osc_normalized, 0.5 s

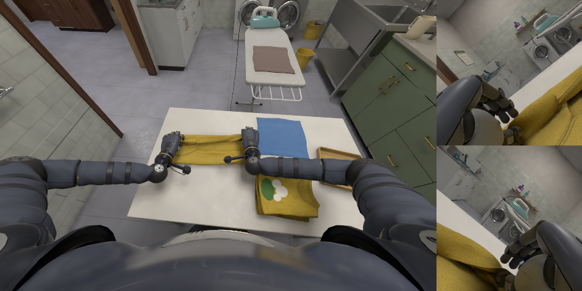R 557 -130 36, 61 -6 -79, 79 2 61, 12, tips 15 33 124, 21 60 125, 4 61 125, -12 61 122, -27 62 110. L 521 181 43, 61 -6 -79, -78 14 -61, 12, tips 15 -33 125, 21 -60 125, 4 -61 125, -13 -60 122, -28 -61 110. Base. Head 0 57. Camera 120 0 631, 54 0 -84, 0 -100 0

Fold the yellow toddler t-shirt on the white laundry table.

[0.034, 0.000, 0.024, 0.000, 0.000, 0.000, 0.47, 0.000, -0.013, -0.003, 0.001, 0.027, 0.000, 0.000, 0.025, -0.003, 0.000, 0.034, 0.000, -0.004, 0.034, 0.000, 0.029, -0.009, 0.025, 0.000, 0.000, 0.000, 0.46, 0.006, 0.016, -0.001, -0.002, -0.032, -0.001, 0.000, -0.031, -0.001, 0.000, -0.040, 0.000, 0.005, -0.039, 0.000, 0.000, 0.000, 0.000, 0.000, 0.000]
